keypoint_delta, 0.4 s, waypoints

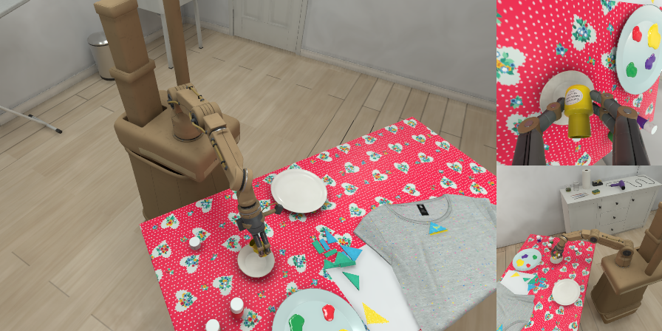R 51 804 429, 26 90 -35, 33 -42 -84, 27, tips 0 -23 122, 10 20 123, -10 18 123. Camera 879, 1 73 68, 100 -2 0

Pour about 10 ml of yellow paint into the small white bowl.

R503503499511492487501504512t500512496i500489497m500490497
